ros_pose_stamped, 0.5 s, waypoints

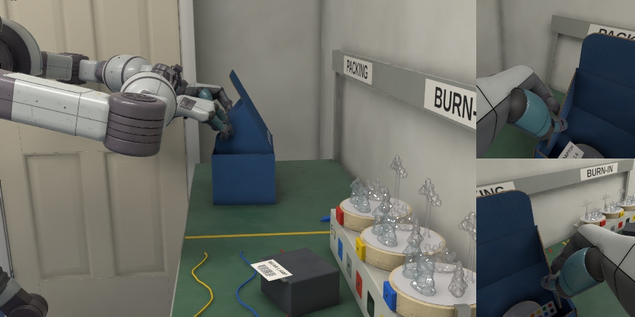R 707 144 222, 56 40 -72, 68 -72 13, 2, tips 34 44 154, 29 73 157, 6 61 151. L 722 386 224, 54 -45 -71, -74 -66 -14, 2, tips 28 -45 154, 29 -74 157, 6 -62 151. Base. Camera 699 -1382 538, 3 97 -25, 100 -4 -2
right_pose: {position: {x: 0.7067, y: 0.1444, z: 0.2221}, orientation: {x: -0.853, y: -0.363, z: -0.365, w: 0.081}}
right_gripper: {position: 0.0024}
right_thumb: {thumb_x: 0.0336, thumb_y: 0.0442, thumb_z: 0.1540}
right_index: {index_x: 0.0291, index_y: 0.0731, index_z: 0.1572}
right_middle: {middle_x: 0.0061, middle_y: 0.0609, middle_z: 0.1511}
left_pose: {position: {x: 0.7217, y: 0.3862, z: 0.2239}, orientation: {x: 0.834, y: -0.401, z: 0.368, w: 0.090}}
left_gripper: {position: 0.0022}
left_thumb: {thumb_x: 0.0284, thumb_y: -0.0453, thumb_z: 0.1541}
left_index: {index_x: 0.0292, index_y: -0.0743, index_z: 0.1570}
left_middle: {middle_x: 0.0063, middle_y: -0.0616, middle_z: 0.1512}
base: {forward: 0.0000, left: 0.0000, turn_left: 0.000}

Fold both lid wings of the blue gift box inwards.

right_pose: {position: {x: 0.6915, y: 0.1428, z: 0.1765}, orientation: {x: -0.807, y: -0.384, z: -0.445, w: 0.050}}
right_gripper: {position: 0.0000}
right_thumb: {thumb_x: 0.0250, thumb_y: 0.0700, thumb_z: 0.1443}
right_index: {index_x: 0.0285, index_y: 0.0462, index_z: 0.1469}
right_middle: {middle_x: 0.0061, middle_y: 0.0607, middle_z: 0.1510}
left_pose: {position: {x: 0.7059, y: 0.3888, z: 0.1798}, orientation: {x: 0.786, y: -0.426, z: 0.442, w: 0.066}}
left_gripper: {position: 0.0000}
left_thumb: {thumb_x: 0.0145, thumb_y: -0.0685, thumb_z: 0.1445}
left_index: {index_x: 0.0292, index_y: -0.0485, index_z: 0.1472}
left_middle: {middle_x: 0.0063, middle_y: -0.0614, middle_z: 0.1511}
base: {forward: 0.0001, left: 0.0001, turn_left: 0.000}
